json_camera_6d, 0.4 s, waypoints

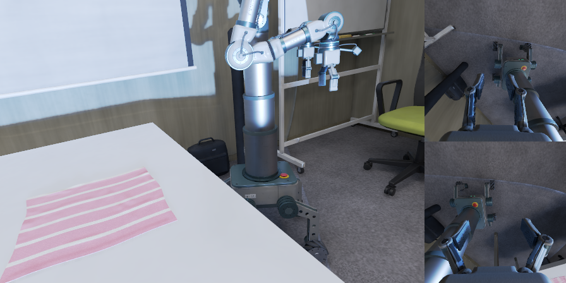R 419 -194 965, 11 93 35, -3 36 -93, 96. L 482 -343 1357, 9 93 36, -4 36 -93, 45. Base. Camera 334, -10 -93 -36
{"right": {"position": [0.419, -0.194, 0.965], "rotation": [0.993, -0.095, -0.068, -0.029, 0.359, -0.933], "gripper": 0.096}, "left": {"position": [0.482, -0.343, 1.357], "rotation": [0.995, -0.074, -0.067, -0.035, 0.364, -0.931], "gripper": 0.045}, "base": [0.000, 0.000, 0.000]}

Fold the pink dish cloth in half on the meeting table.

{"right": {"position": [0.419, -0.193, 0.964], "rotation": [0.993, -0.094, -0.068, -0.029, 0.359, -0.933], "gripper": 0.096}, "left": {"position": [0.482, -0.343, 1.356], "rotation": [0.995, -0.074, -0.067, -0.035, 0.365, -0.930], "gripper": 0.045}, "base": [0.020, 0.003, -0.093]}
